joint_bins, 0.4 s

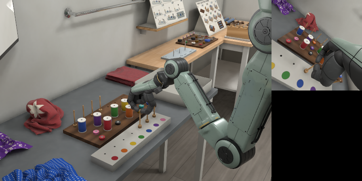R joints -10 3 128 11 -90 -14, 539 141 98, 9 3 -100, 88 46 9, 0, tips 22 42 128, 25 67 131, 8 54 76, -14 52 68. Torso joints 569. Base. Camera -435 684 701, 80 -43 -41, -47 -88 1

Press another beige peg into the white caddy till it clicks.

123 164 100 125 120 134 16 128 127 129 128 132 127 128 127 138 128 125 136 128 128 128 128
